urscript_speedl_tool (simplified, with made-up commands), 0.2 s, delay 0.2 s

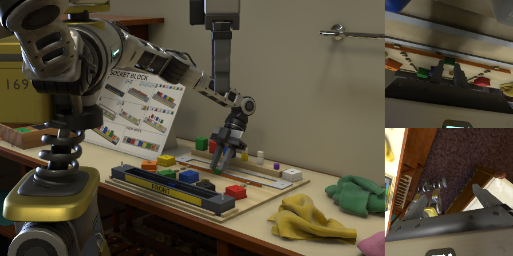R 41 132 835, 0 100 0, 0 0 -100, 110. L 78 541 1669, -39 82 -42, 73 0 -68, 25. Base. Camera 1361, 0 24 97, 100 0 0

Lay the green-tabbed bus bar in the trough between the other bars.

right: speedl(in_tool([0.000, 0.000, 0.000, 0.00, 0.00, 0.00]), a=5)
right: rq_move(0)
left: speedl(in_tool([-0.119, -0.001, 0.007, 0.00, 0.00, 0.00]), a=5)
left: rq_move(208)
set_base([0.000, 0.000, 0.00])
